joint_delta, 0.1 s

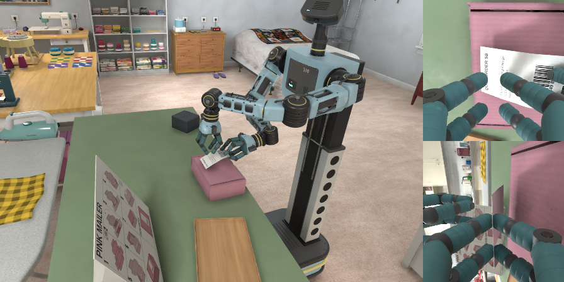R joints 32 3 -81 90 -46 -83 -93, 503 65 991, 98 -3 -21, -21 1 -98, 0, tips 19 -7 131, 19 5 131, -19 6 130, -19 -6 131. L joints 80 12 -81 59 76 -89 45, 580 63 1021, 4 0 -100, -100 3 -4, 12, tips 19 14 131, 19 -14 131, -19 -14 131, -19 14 131. Torso joints 799. Base. Camera 1009 1032 1655, -36 -79 -49, -92 39 4

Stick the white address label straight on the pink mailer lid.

R489498522512557502470500t500508496i500488494m500491496r500514493 L485496495490491517496501t500500500i500500499m500500499r500500500 B500500500
